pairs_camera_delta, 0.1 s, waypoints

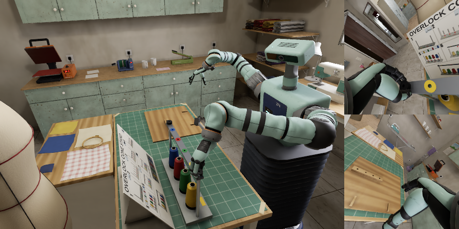R 172 -209 1332, 4 87 48, -97 -8 23, 81, tips 13 -10 103, 18 89 104, 3 90 105. L 90 189 663, 4 88 48, 58 -41 70, 21, tips 14 -24 104, 20 -57 105, 5 -57 105. Base. Camera 1607, -4 -88 -48

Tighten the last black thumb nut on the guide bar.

R: position x=-1 y=+0 z=+0 rotation rx=-0.2 ry=-0.3 rz=-0.5 | L: position x=+0 y=+0 z=+0 rotation rx=+1.2 ry=+23.7 rz=+13.0 grip=-15 thumb thumb_x=-2 thumb_y=-8 thumb_z=-2 index index_x=+0 index_y=+5 index_z=-1 middle middle_x=+0 middle_y=+5 middle_z=-1 | base forward=+0 left=+1 turn_left=+0.0
